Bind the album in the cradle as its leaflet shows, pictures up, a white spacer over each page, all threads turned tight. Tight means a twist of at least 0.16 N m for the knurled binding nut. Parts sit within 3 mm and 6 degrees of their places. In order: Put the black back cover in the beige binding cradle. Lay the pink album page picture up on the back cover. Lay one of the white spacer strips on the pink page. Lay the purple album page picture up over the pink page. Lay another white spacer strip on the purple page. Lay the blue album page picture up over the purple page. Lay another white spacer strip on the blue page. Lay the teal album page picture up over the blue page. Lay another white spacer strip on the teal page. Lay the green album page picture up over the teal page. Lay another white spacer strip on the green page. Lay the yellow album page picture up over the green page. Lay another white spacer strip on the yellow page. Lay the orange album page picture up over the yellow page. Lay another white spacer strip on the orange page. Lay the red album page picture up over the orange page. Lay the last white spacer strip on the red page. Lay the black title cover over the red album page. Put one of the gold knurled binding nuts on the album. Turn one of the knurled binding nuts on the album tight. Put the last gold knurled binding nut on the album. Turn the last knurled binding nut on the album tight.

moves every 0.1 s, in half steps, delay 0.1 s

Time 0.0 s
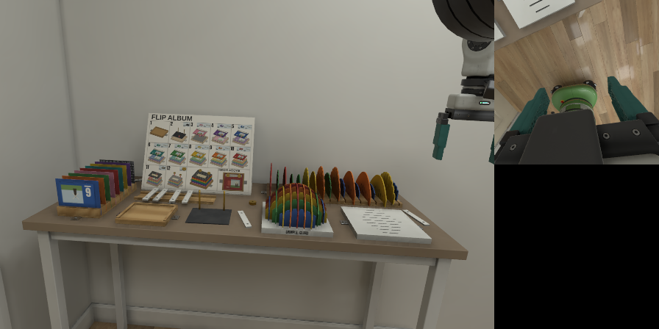C514 R615531403500600500597500475094e649474327

hold
B501500501
B504499504
B507498508
B511498512
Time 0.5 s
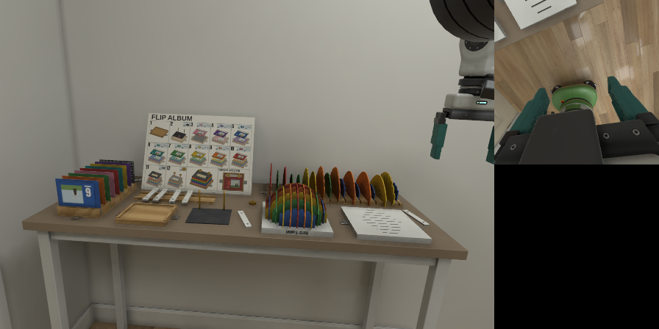C514 R614531404500600500597500476094e649474329

B514497516
B518496519
B521495523
B524495527
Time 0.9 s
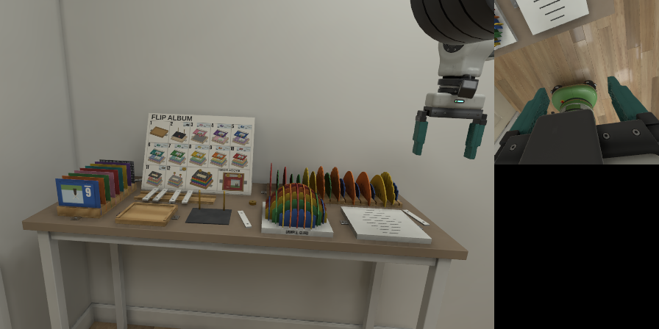C514 R608531414500600500598500481094e647474339

B528495530
B531494533
B533493536
B535493538
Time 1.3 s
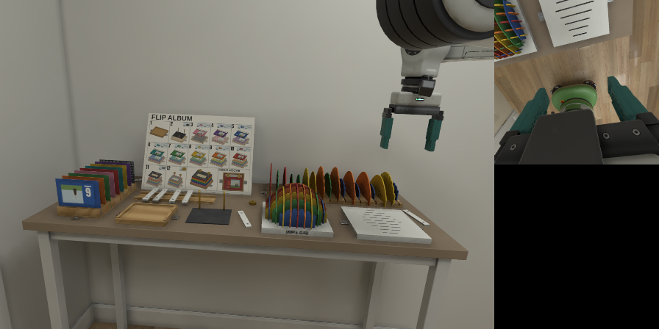C514 R596531432500600500600500490094e643474360

B537493540
B538493542
B539492543
B541492544
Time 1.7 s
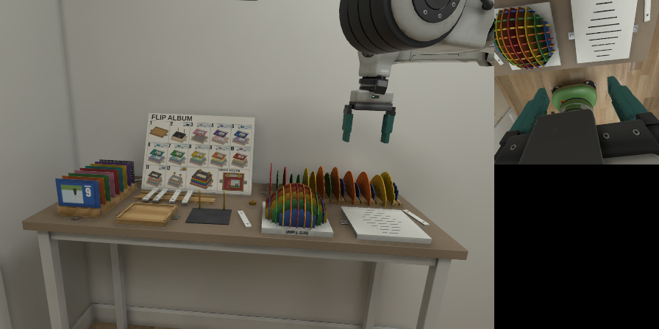C514 R581531451500600500600500501094e634474387

B542492545
B542492545
B541492545
B541492545
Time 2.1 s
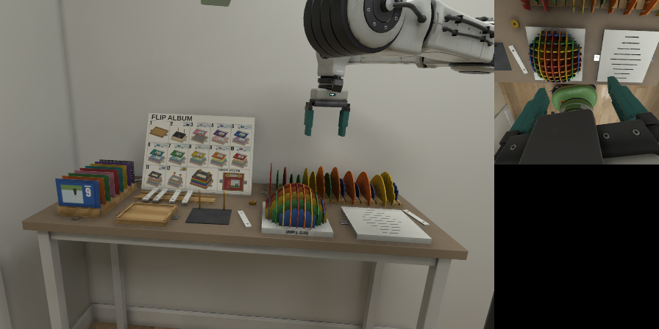C514 R559531472500600500599500515094e620474416

B541493544
B539493543
B538493541
B536493539
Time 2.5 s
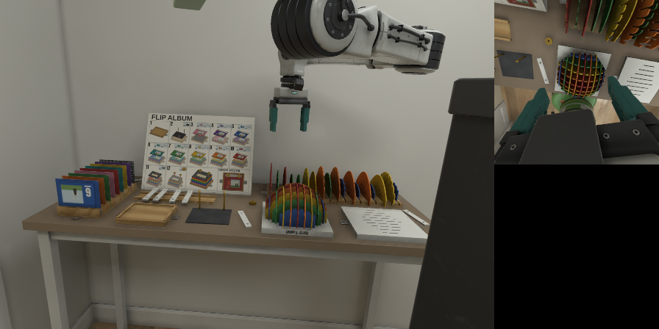C514 R532531491500600500596500530094e602474443

B534493537
B532493535
B529494532
B527495529
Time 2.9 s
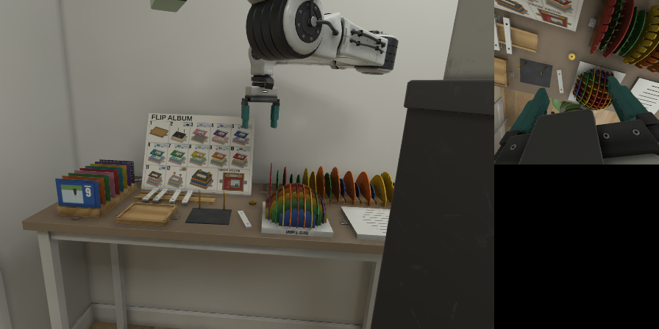C514 R510531503500600500592500540094e585474463

B524495526
R500500500 B520496522
B517497518
B513497515
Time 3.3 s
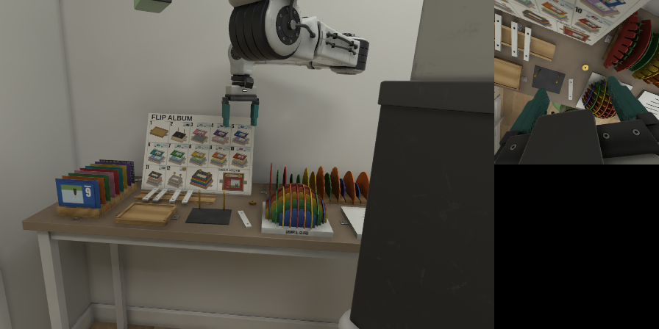C514 R494531510500600500588500547094e571474476

B510497511
B506498507
hold
hold
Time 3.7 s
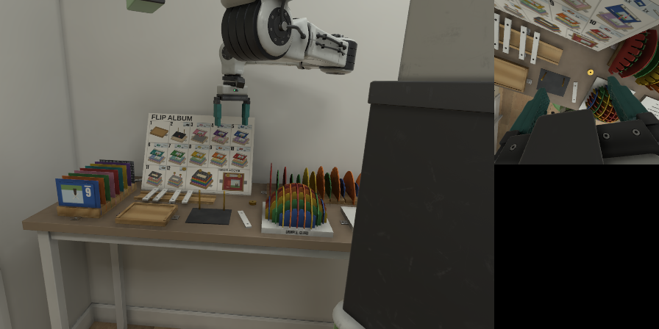C514 R489531512500600500587500549094e565474481

hold
hold
E493503
E471512
E439526
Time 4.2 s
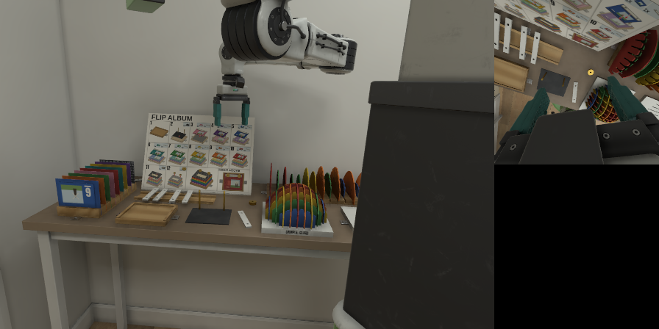C514 R488531512500600500587500549094e565474481

E406541
E380552
E366558
E365558
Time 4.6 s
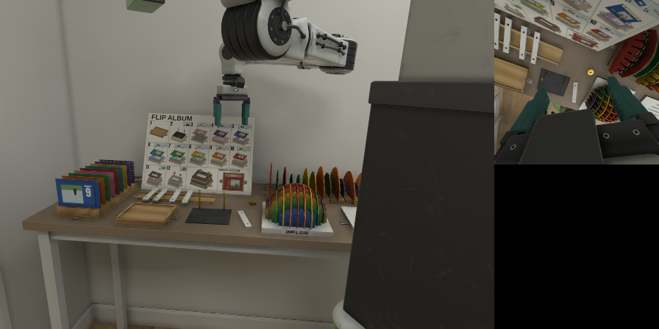C514 R488531512500600500587500549094e565474481

E378552
E404541
E439526
hold
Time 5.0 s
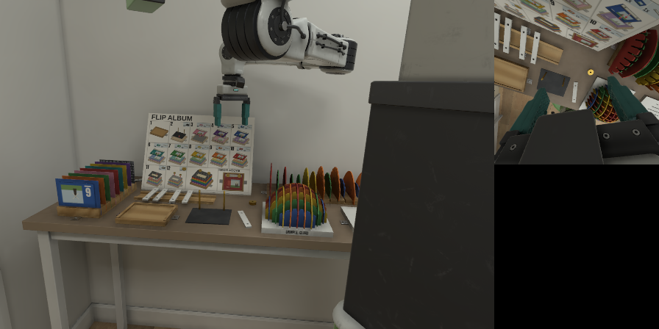C514 R488531512500600500587500549094e565474481

hold
hold
hold
hold
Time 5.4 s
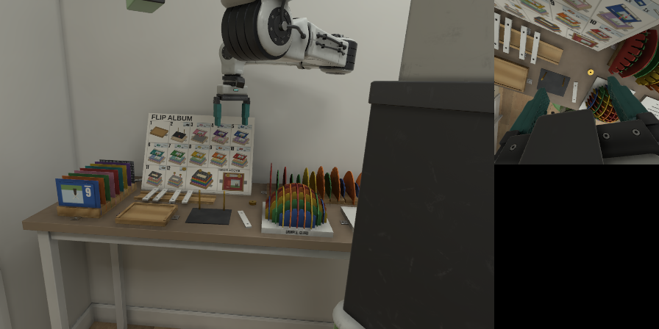C514 R488531512500600500587500549094e565474481

hold
R491488496495506505500
R478476493490512511500
R460460489484518520500
R445448487480526528500
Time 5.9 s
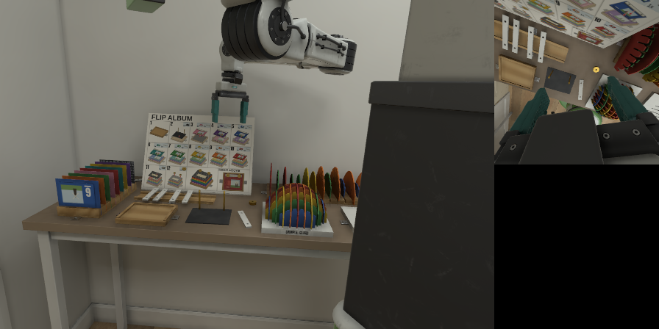C514 R485528511495600496590507544094e565475482

R431432486472532536500
R419422489467534543500
R414416492465532550500
R415416498463530552500
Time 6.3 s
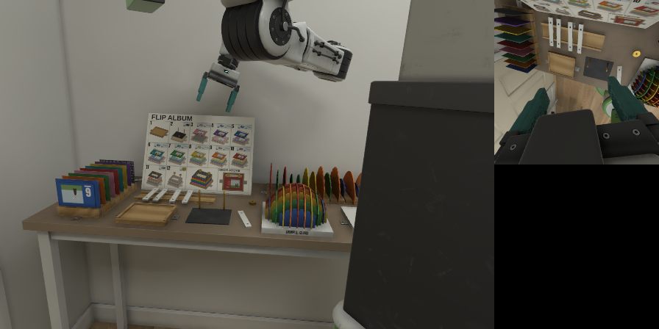C514 R470513508466592480591538519094e562479483

R423416505464530554500
R428414510464528556500
R436414516465526558500
R442414523465524558500
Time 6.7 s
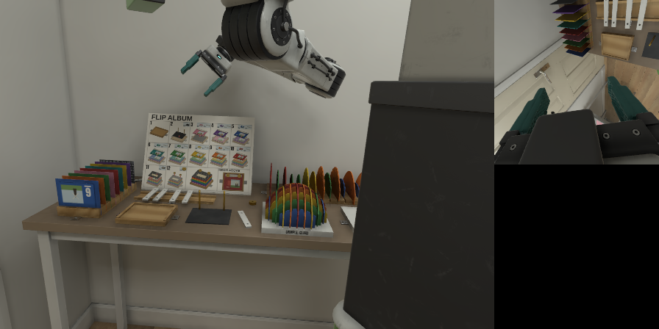C514 R455495509430565470570570488094e558491484

R449414527465522558500
R456412529467520560500
R463414532467520560500
R469416534465520560500
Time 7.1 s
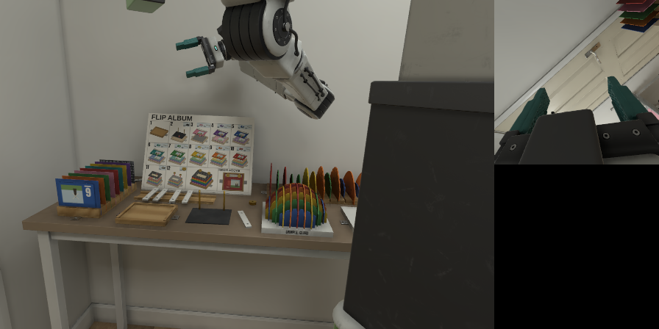C514 R445477515407523471533585460094e551506483

R476418535463518561500e449576484
R480420536463518559500
R486422534461516557500
R490426533459514558500
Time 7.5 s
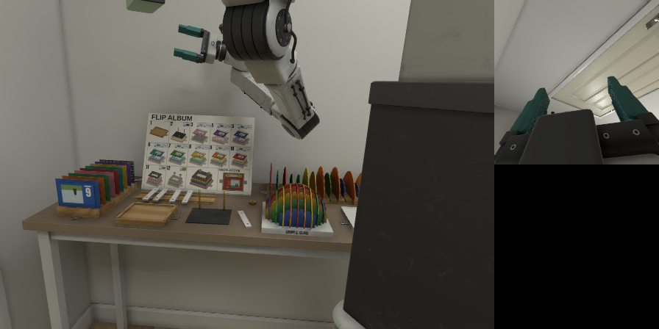C514 R440460522404477484493577436094e541521480

R492430533456512556500
R495436530456510554500
R498440527454506555500
R500448525451502553500
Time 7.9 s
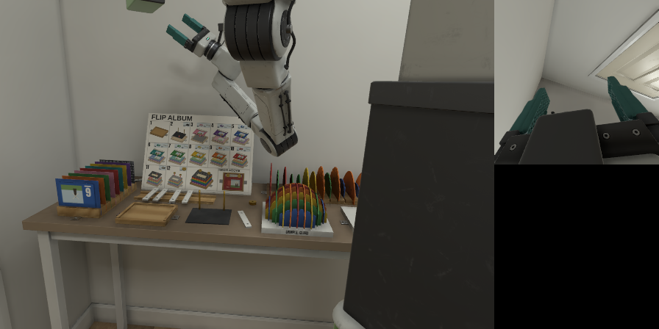C514 R439446529420440503463544418094e525534476

R501456522448500550500
R505464519448498548500
R506474517453496544500
R507486513458496539500
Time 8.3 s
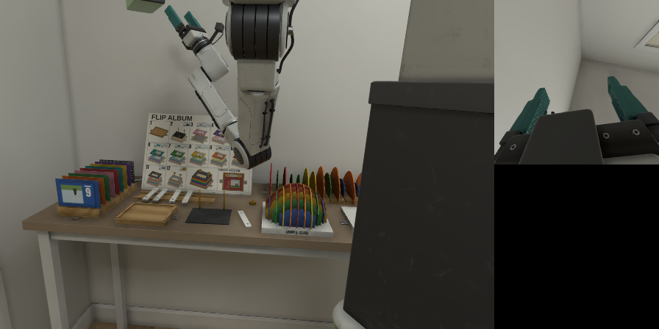C514 R439437533444422528457498410094e506543470

R509492512459496535500
R509498510461494532500
R509504510463494532500
R509510510463494532500
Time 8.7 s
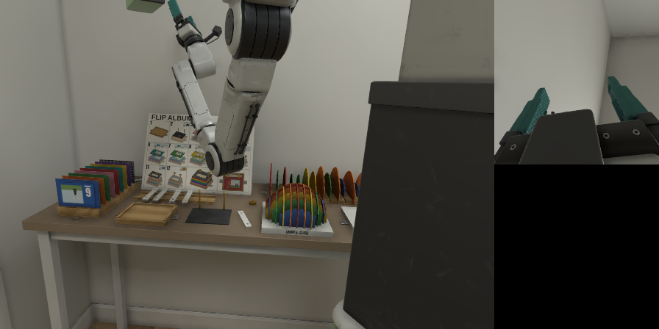C514 R441436536461421548466464413094e487547461

R511518512460494530500
R513524511458494531500
R515534511453494534500
R515548511448494540500
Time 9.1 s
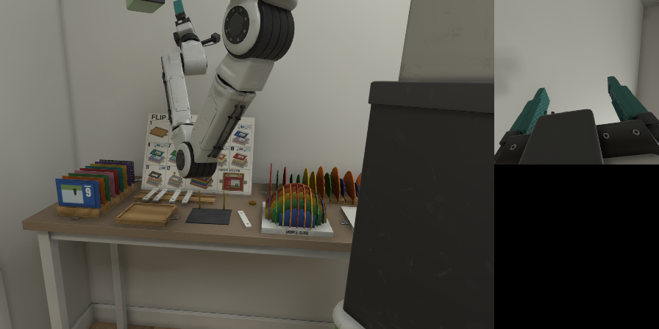C514 R443441539474431568482435427094e468547450

R518566508444496541500
R520580505440496542500
R523590501440498540500e439478435
R526600496439500538500e448478441
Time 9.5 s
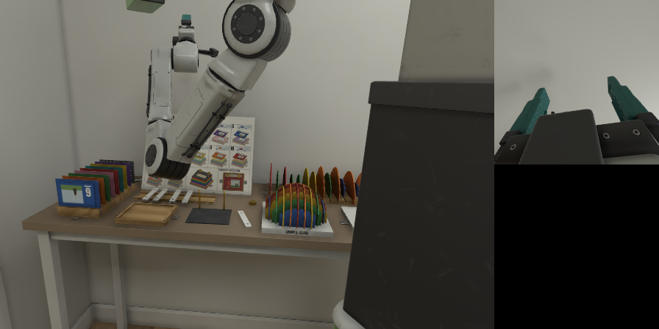C514 R447455540487458590507409458094e453544436

R529610491439504538500e457480445
R531616484439506538500e463478451
R533624475439508536500e466478455
R537628468438512534500e468476461
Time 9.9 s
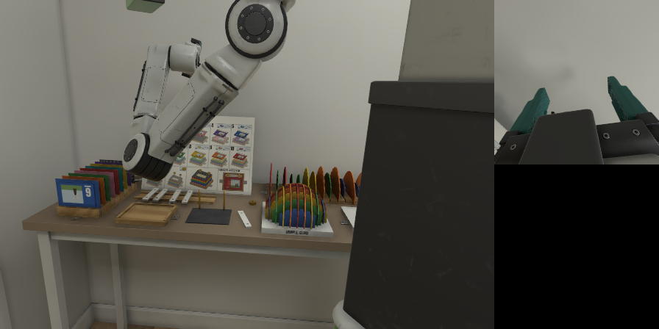C514 R453478538495497600532405498094e444540424

R540628463438516532500e467474467
R543628456440520531500e469470473
R547626449442524531500e470470477
R550624444444526530500e469470483
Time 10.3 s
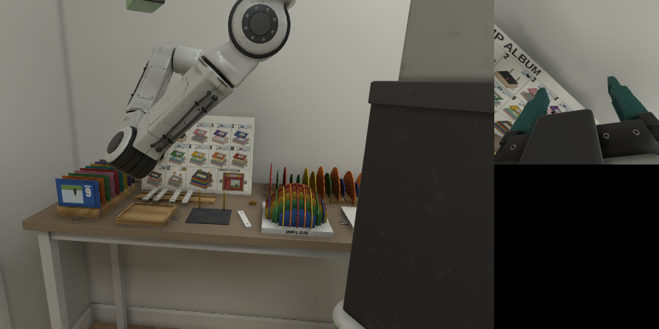C514 R461506530502538592555422531094e439536416

R551622440444530530500e471468491
R552618436445534528500e473468498
R549614432447538526500e474468502
R546612427449540525500e475468508
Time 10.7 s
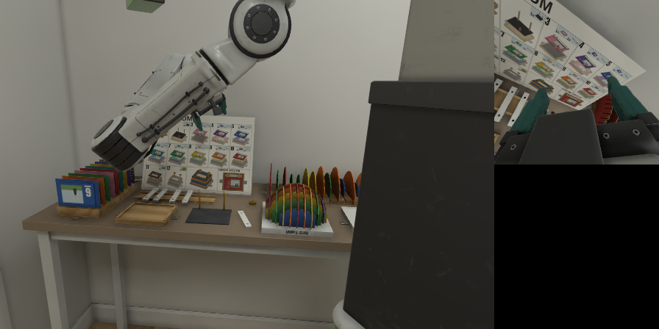C514 R471528519508568573574447541094e433531413

R541610424449542525500
R534608422450544525500
R523608416452546522500
R509606411452546522500
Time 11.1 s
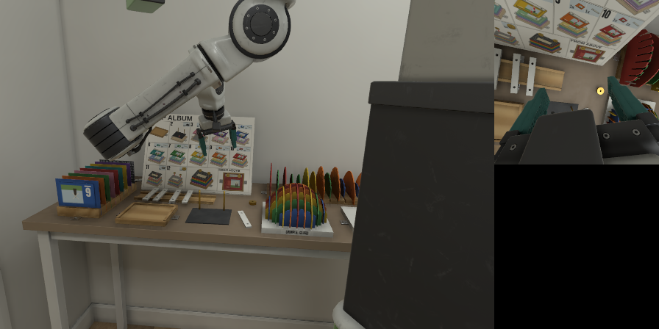C514 R479551503510591541593476530094e429525414

R494594419455540519500e482472511
R483578430463534517500
R477556448472524513500
R479538464482516509500
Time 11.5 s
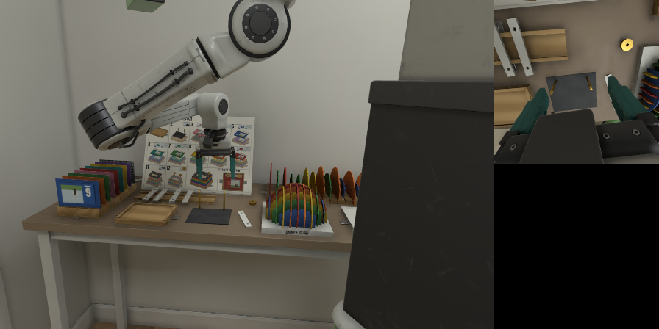C514 R478573485503600506600497503094e426520416

R485520481491508504500
hold
hold
hold
hold
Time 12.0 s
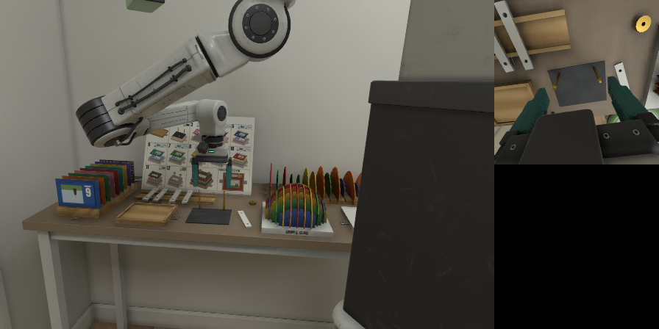C514 R475577481500600500600500498094e425519415

R500518498500502500500
R500538498
R501544498
R502538500
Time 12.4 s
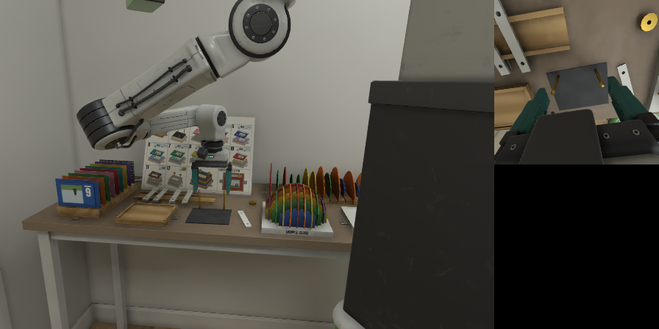C514 R475582481500600500600500497094e426520415

R500530500
R500522500
R500510500
hold
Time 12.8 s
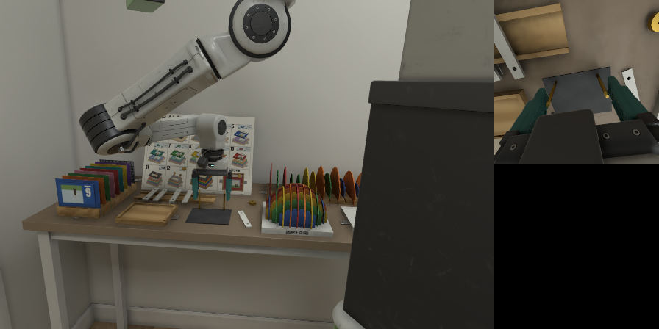C514 R476588481500600500600500497094e427523414

hold
R500500500498500500484
hold
R500500500500500500500
hold
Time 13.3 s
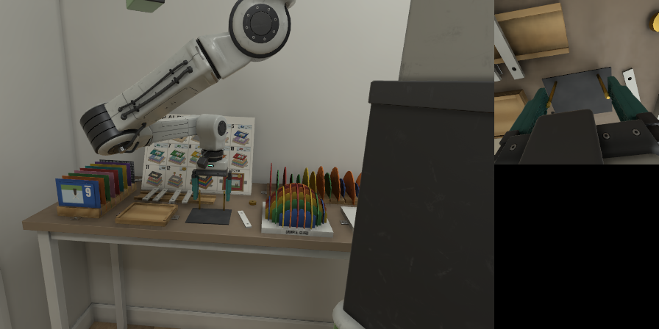C514 R475588481500600499600500497094e428523414

hold
hold
hold
R502498500500500500492
hold
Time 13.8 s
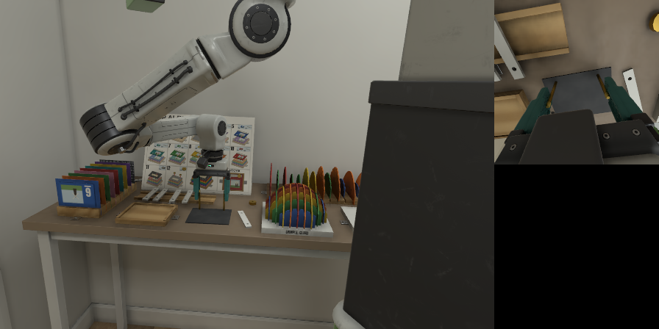C514 R475588481500600500600500497085e428523414

hold
R500500500
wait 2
R500492500
R500484500
R500474500
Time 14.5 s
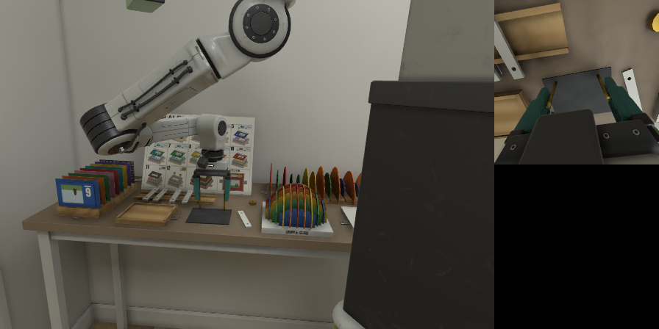C514 R475587481500600500600500497085e428523414

R498468500
R489466499
R477468498
R451476494500502500500
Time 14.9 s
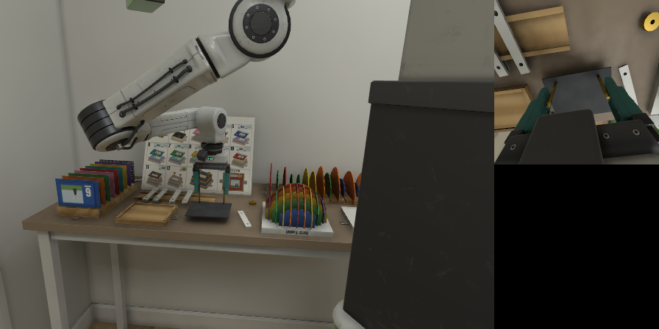C514 R475581481500600500600500497085e426521414

R426486492
R403494489500502500500
R390498490
R384498489500502500500e484460452
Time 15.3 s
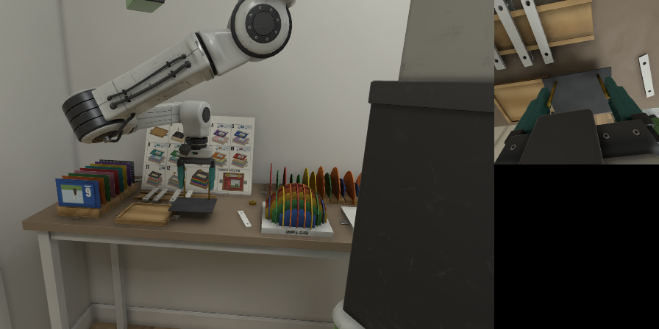C514 R463578480500600500600500496085e423515406

R385496491
R398498494500502500500
R417504496
R444514497500502502500
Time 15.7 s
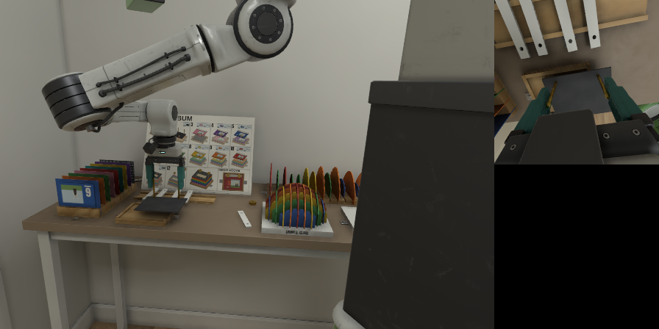C514 R437578478501600500600499494085e420508398

R468522497
R488516501
R498506500
hold
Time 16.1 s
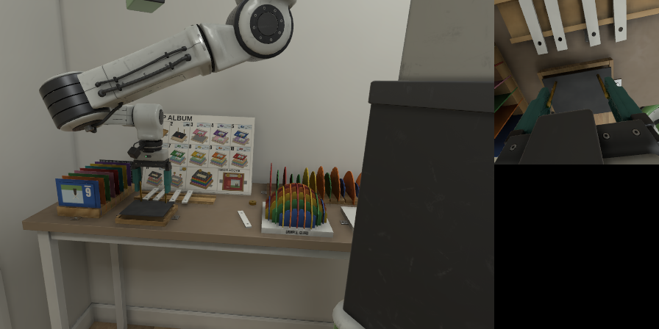C514 R429581477500600500600500493085e420508396

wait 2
R500500500
R498502500
R498506500
R500510500
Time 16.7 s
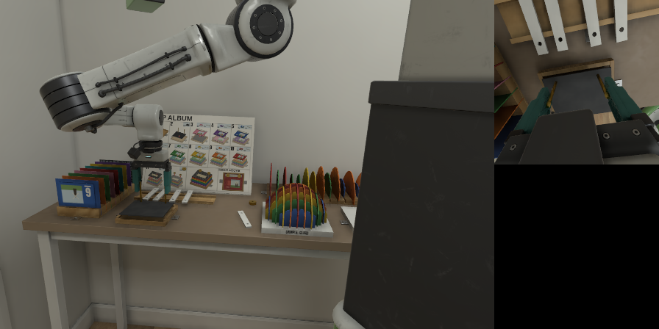C514 R429582477500600500600500493085e421508396

R500510500
R500510500
R502510500
R502508500
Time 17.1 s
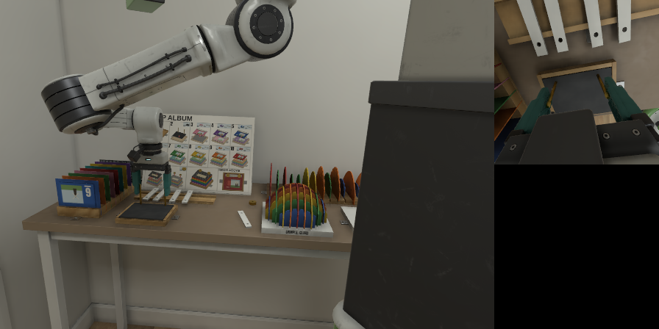C514 R429584477500600500600500493085e421509397

R500504500
hold
hold
R500500500
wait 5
R500500500500500500510
hold
hold
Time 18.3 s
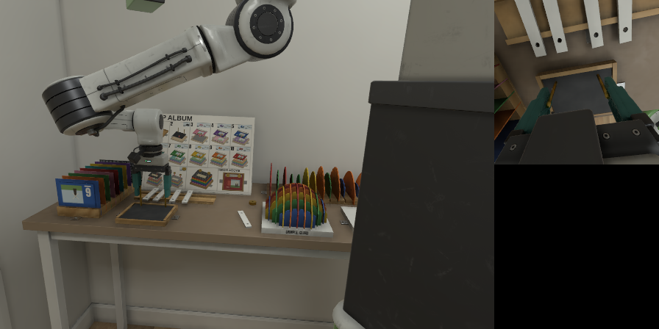C514 R429585477500600500600500493085e421510397

hold
hold
hold
R500494500
R500486500
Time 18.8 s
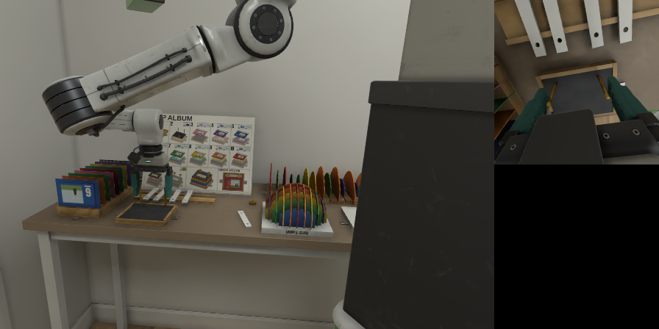C514 R429585477500600500600500493094e421510397

R500476500
R500466500
R500460500
R500460500
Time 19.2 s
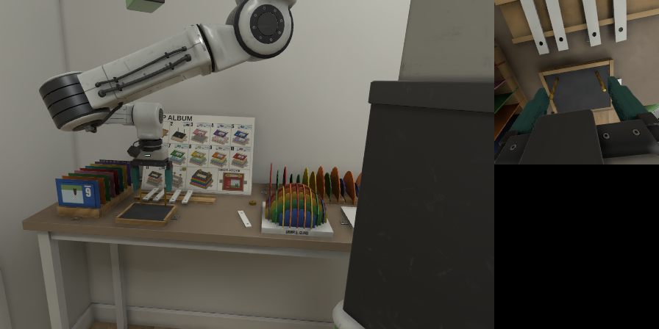C514 R429579477500600500600500493094e420508396

R500470500
R500484500
hold
hold
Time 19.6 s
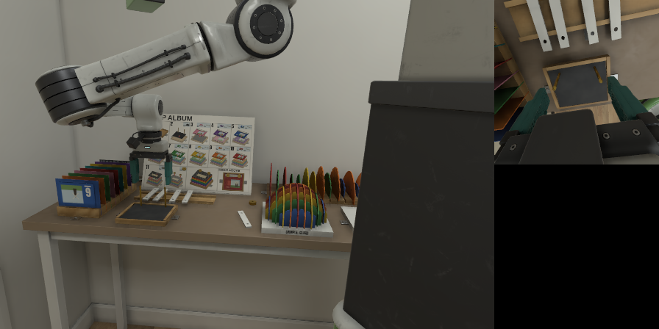C514 R429574477500600500600500493094e419505396

hold
R496484499500510500460
R487468499500522500460
R469458499500538500460
R447458501498554500500
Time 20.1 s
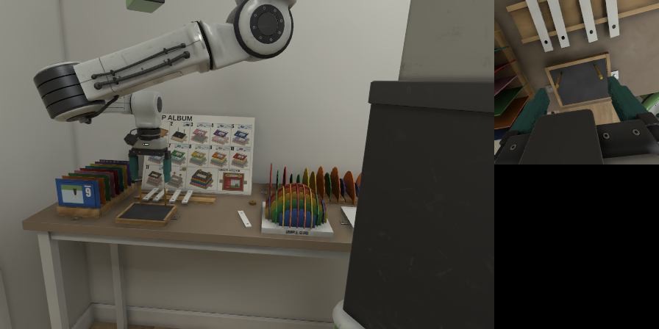C514 R428571477500600500599500486094e418503396

R419460506498570500500
R400462510498582499460e483444515
R390464513500586498460e485450522
R387468518500588500460e487460532
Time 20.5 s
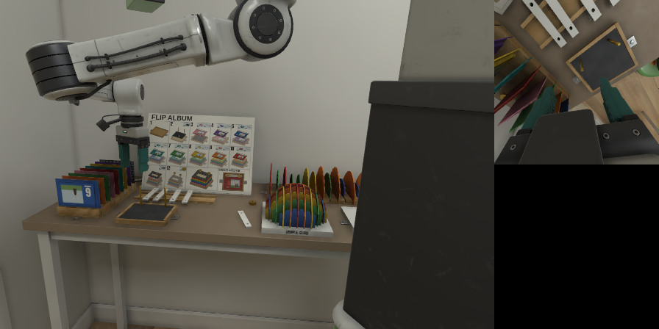C514 R412563478500600499582499442066e415493397

R390474521500588500460e490470542
R395478524500586500467e492476549
R413492522500578500500
R434510518500566500500
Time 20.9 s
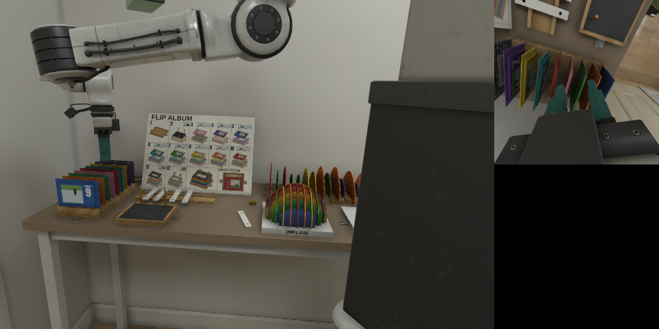C514 R389557483501600498532498405030e413486406

R462526512498548500500
R481532507500530500500
R494522501500516502500
R498508499
